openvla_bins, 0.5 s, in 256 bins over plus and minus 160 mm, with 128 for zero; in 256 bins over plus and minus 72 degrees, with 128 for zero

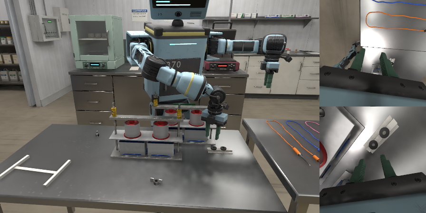R 256 141 1021, -1 93 36, 78 23 -58, 39. L 567 -116 1103, 0 94 35, -22 35 -91, 38. Base. Camera 587, 0 -94 -35

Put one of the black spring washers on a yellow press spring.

140 149 144 128 116 124 90 128 128 128 128 128 128 88 128 128 128
